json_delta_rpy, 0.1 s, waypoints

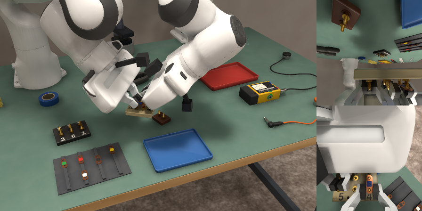R 549 -218 128, 47 46 -75, 70 -71 0, 11. L 518 -169 118, -54 -54 -65, 71 -71 0, 5. Camera 1119 -487 529, -72 42 -56, 52 85 -2

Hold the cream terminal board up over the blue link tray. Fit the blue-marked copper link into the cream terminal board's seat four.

{"right": {"position": {"x": 0.1, "y": -0.3, "z": -6.6}, "rotation": {"roll": 0.4, "pitch": 0.0, "yaw": 0.4}, "grip": 0.09}, "left": {"position": {"x": 0.7, "y": 0.1, "z": 0.0}, "rotation": {"roll": -0.1, "pitch": -0.1, "yaw": 0.0}, "grip": 0.00}}
